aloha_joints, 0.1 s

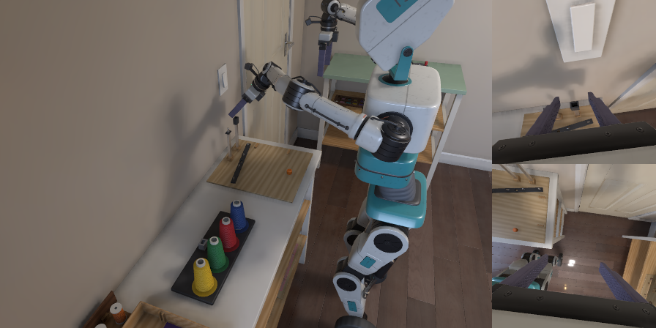R joints 137 68 -105 106 -65 112 -140, 367 -358 348, 0 0 -100, 0 -100 0, 128. L joints 104 -12 -110 51 -103 64 71, 683 -79 220, 64 1 -76, 1 -100 0, 70. Torso joints 387. Base. Camera 88 1150 947, 33 -73 -60, -92 -39 -3
[1.807, -0.201, -1.927, 0.886, -1.796, 1.110, 1.236, 0.55, 2.386, 1.188, -1.839, 1.845, -1.137, 1.958, -2.439, 1.00, 0.387, 0.000, 0.000, 0.000]

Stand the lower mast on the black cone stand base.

[1.800, -0.198, -1.934, 0.895, -1.804, 1.102, 1.247, 0.36, 2.385, 1.188, -1.839, 1.845, -1.137, 1.958, -2.439, 1.00, 0.387, 0.000, 0.000, 0.000]
